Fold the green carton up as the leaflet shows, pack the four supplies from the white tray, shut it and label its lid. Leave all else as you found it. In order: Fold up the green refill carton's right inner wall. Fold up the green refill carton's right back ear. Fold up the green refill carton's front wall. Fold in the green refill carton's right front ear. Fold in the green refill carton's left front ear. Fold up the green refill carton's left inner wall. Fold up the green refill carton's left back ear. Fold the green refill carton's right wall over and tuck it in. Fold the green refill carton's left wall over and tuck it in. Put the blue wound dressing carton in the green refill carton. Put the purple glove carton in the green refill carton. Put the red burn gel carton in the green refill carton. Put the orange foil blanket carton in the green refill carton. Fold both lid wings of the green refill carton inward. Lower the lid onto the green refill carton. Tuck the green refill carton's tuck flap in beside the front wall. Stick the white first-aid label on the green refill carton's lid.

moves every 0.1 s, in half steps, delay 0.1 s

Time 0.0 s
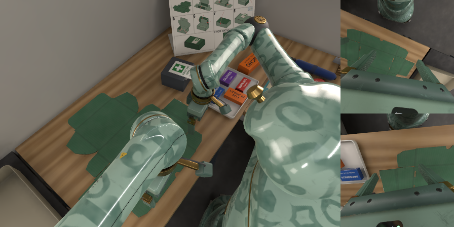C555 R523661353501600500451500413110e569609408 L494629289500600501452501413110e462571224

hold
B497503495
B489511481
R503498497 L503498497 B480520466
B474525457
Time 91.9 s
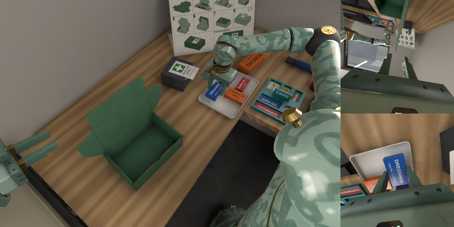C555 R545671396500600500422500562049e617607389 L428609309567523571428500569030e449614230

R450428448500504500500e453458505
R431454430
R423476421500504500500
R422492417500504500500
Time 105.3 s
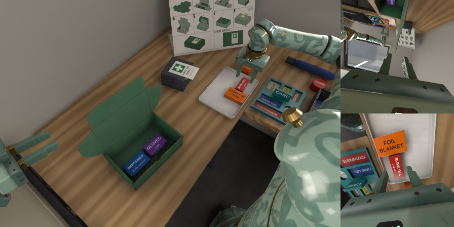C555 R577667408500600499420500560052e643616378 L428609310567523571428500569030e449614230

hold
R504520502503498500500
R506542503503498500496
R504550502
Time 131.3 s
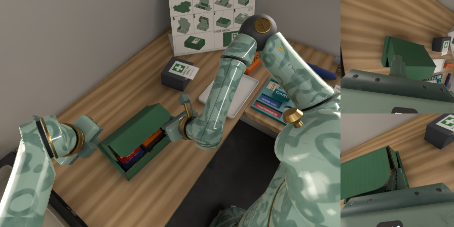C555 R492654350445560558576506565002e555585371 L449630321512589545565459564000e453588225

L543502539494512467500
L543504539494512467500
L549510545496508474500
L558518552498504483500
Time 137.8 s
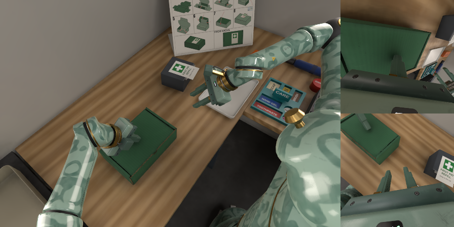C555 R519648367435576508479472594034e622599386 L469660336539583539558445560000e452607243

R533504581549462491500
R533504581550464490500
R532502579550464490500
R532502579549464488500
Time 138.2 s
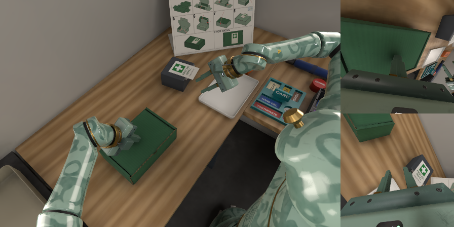C555 R526649384436575518454444568034e633607383 L469660336539583539558445560000e452607243

R529510585544472489500
R523524587537480490500
R505548577524490494500
R486564559514498498500
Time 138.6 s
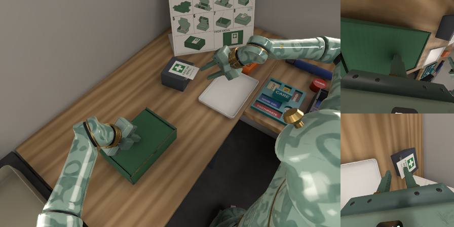C555 R532653404436572528437431534034e638613381 L469660336539583539558445560000e452607243

R486546532
R494518511
hold
hold
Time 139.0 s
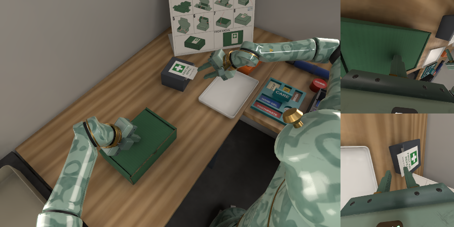C555 R530660410437571531436429531034e636612382 L469660336539583539558445560000e452607243

hold
hold
R496500498
hold
hold
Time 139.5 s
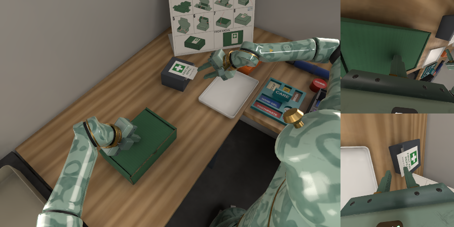C555 R530660410437571531436429531034e635612382 L469660336539583539558445560000e452607243

hold
R484508506500502500500
R470516514
R460514518e458490516
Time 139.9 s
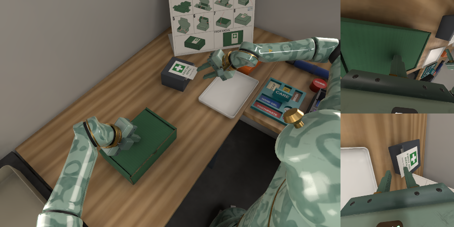C555 R528662411437571532437429532034e632610384 L469660336539583539558445560000e452607243

R461506519500500500492
R474498513
R488490505500500500486 L500508500
R494484503 L500496500
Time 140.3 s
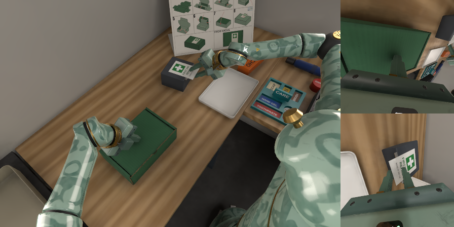C555 R522663414438572531436430532016e626609386 L469660336539583539558445560000e452607243

R491484505501500501488 L500482500499500501500
R494484503 L495470494503510506500
R503494497 L492464488508520512500
L489470488511526515500
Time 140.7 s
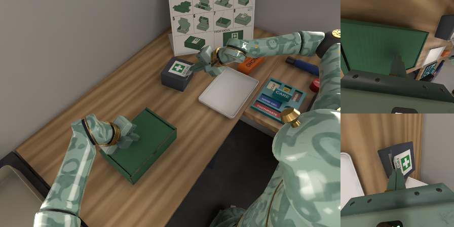C555 R520659415437570532437429531000e625608386 L468656336538584539563446556000e452604242

R503496497 L491478490512530516500
R499478501 L489482491512532516500
R494460503 L489486491512532516528
R494450503 L488488490511530517500
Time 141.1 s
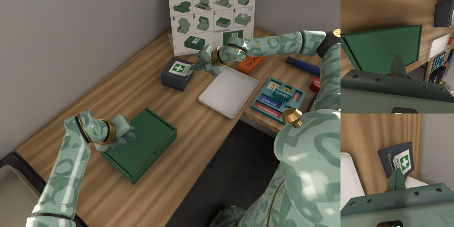C555 R520656415437570532437429532000e625607386 L466651334536585538579451536000e452602240

R496448501 L488488487509532516500
R501450499 L486490488509532516500
R507450496 L485492489512532516500
R515450492 L485492489512532516500
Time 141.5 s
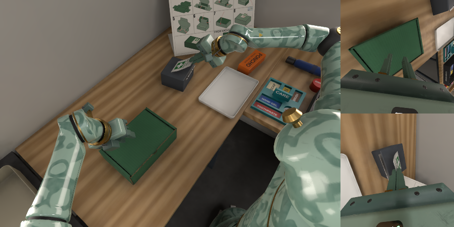C555 R519647415437571532437429532000e625605386 L464649331534587536589458515028e452601239

R514454482 L485492487509532516500
R491464454500504500500 L485492487509532516500
R460474423499506499500e459464508 L484494488509532516500
R442478407499508499500e439448510 L484494488509532516500
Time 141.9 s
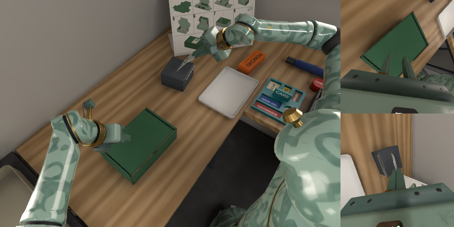C555 R519637408437571533437429533000e623601386 L460648329532588536595471487028e452599237

R441482405500508500500 L484494488509532516500
R441488405500508500500 L485494489509534516500
R436494406500506500500 L485494489508534515500
R434498406500506500500 L484494488508532515500
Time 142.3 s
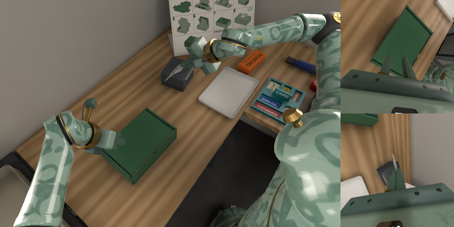C555 R507634391440571536439430536000e611593387 L457647327530589534592483465028e452599236

R433500409499508501500e392454482 L484494488509532516500
R433500409499508501500 L486492488508534515500
R432500410500506500500 L486494488506532513500
R433502409500506500500 L490496492505520509500
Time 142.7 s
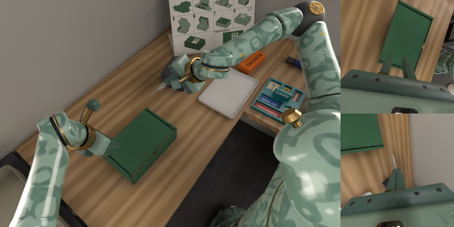C555 R491634369442571540441430540000e582582382 L453645324528590533580497440028e451598235

R435502411500506500500 L497498497
R433502409500508500500
R436508409499508501500
R448522410500506503500
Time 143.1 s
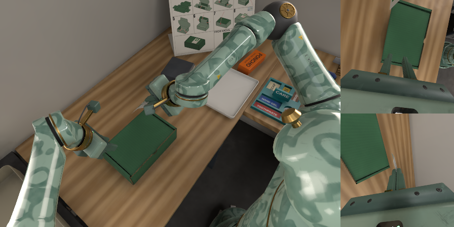C555 R476634350445571543443430543000e559578369 L452645324527591532577500436028e451598235

R463534418501506501500
R481526447
hold
hold
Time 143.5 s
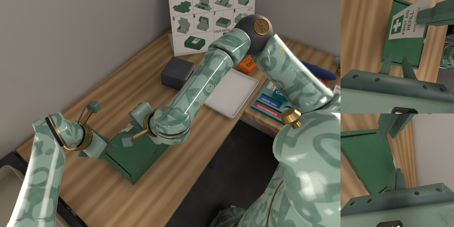C555 R469640336446571546446429545000e548579360 L452645324527591533577500436028e451598235

hold
R500500500
hold
R503508497
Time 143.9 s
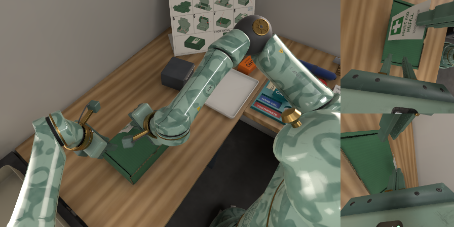C555 R469640336446571545446429545000e548579361 L452645324527591533577500436028e451598235

R509520495
R515530489
R519532485
R519532482
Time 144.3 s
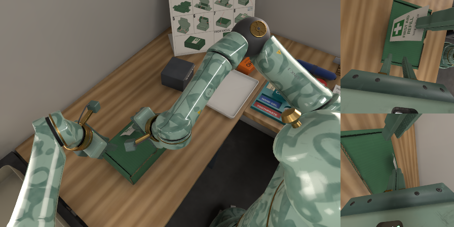C555 R471645335446571545446429545000e546581361 L452645324527591533577500436028e451598235

R518532484
R518534487 L513502515
R515536489 L535510541
R512536492 L551518559
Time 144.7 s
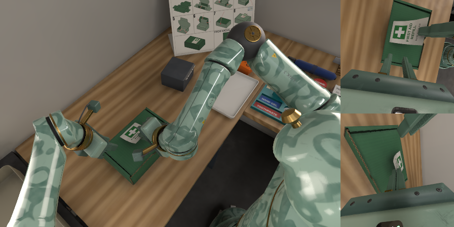C555 R475651332446571545446429545000e545583360 L453645325527590533577500436028e452598236

R510538493 L555522566
R506530495 L547534555
L534552537
L519556521
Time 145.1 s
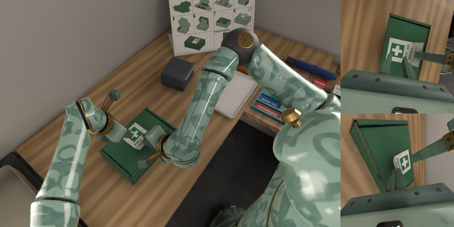C555 R477659331446571545446429545000e542587359 L464652338527591532577499436028e455602249

L508544509
R501498499500500500514 L503526500
hold
hold
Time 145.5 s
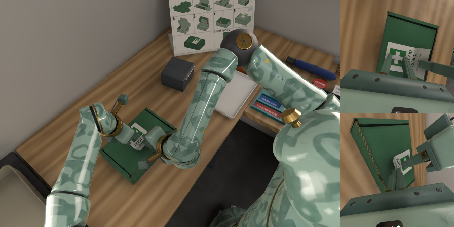C555 R476659330446571545446429545014e542587359 L466659340528590533577500436028e456606250

hold
R519490494
R549476485497498500500
R563470494490498498500
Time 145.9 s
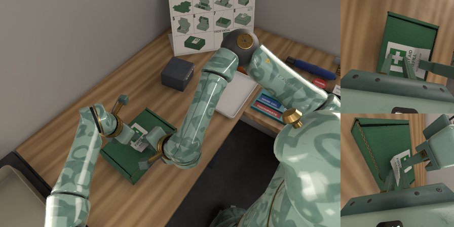C555 R479658329446571545446429545014e544585360 L466659340528590533577500436028e455606250

R550474519479496495500
R534478540469494493500
R527480548465494491500
R526482549466494493540 L506496495
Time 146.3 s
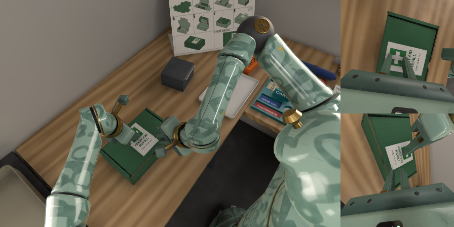C555 R489652334447579530442440554014e561587375 L466659340527590533577500436028e455606250

R525482548466492493540 L513476488
R525480548466492493539 L528468477e495470477
R526478547469494493500 L541484465
R526480547469494493500 L540510466
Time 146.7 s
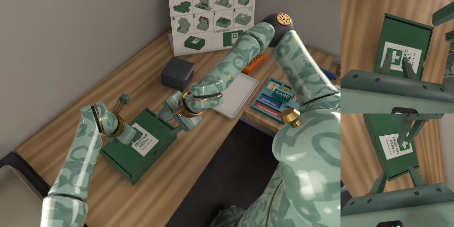C555 R494649343450586510436456563060e576593384 L469656338527591533577500436028e455602248

R525484548466494493500 L522530480
R523484549466494493500 L507528493
R526482549468494494500 L501514499
R521484535475494496500 L495484494501500499500
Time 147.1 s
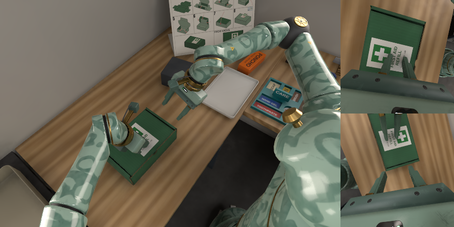C555 R499645353455588486432475569060e591599389 L474660333527591533577500436028e453603244

R509492516 L485448484503500497500
L468428465504500496532
R500498497 L453440443504500496500
L442460431504500496500
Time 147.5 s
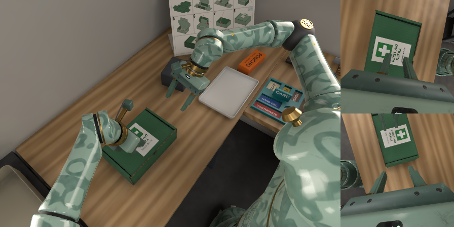C555 R502643358457587475429484569060e595601390 L469650328529589535577500436060e451599234

L437470428504500496500
L435474426503500497500
L437476425502500496500
L452482441502500496500
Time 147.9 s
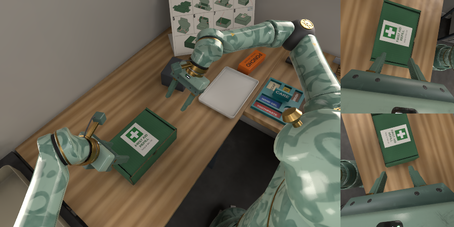C555 R502643358457587475429484569060e595601390 L457644315530587538577501437060e449599222

L476490471
hold
hold
hold
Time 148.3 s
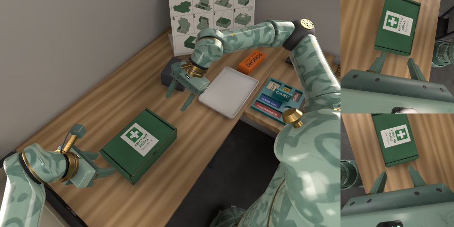C555 R502643358457587476429484569060e595601390 L451642307532586539577500436060e449599215

hold
hold
R504500499
hold
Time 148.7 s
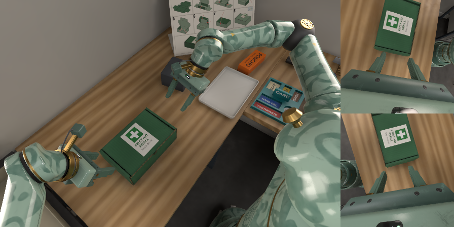C555 R502643358457587476429484569060e595601390 L451642307532587539577500437060e449599215

hold
hold
hold
hold
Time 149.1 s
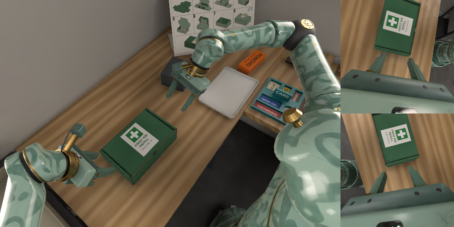C555 R502643358457587476429484569060e596601390 L451642307532587539577500437060e449599215

hold
hold
hold
hold
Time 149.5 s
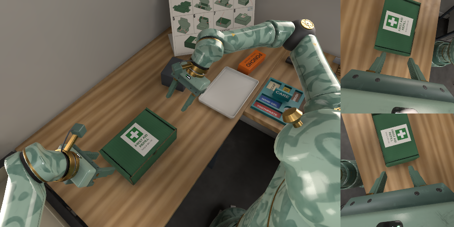C555 R502643358457587476429484569060e596601390 L451642307532587539577500436060e449599215

hold
hold
hold
hold
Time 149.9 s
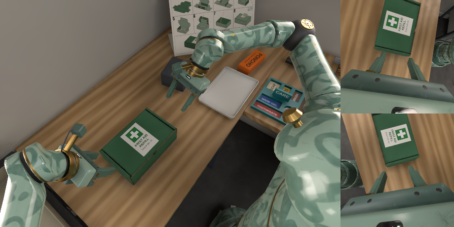C555 R502643358457587476429484569060e596601390 L451642307532587539577500436060e449599215

done
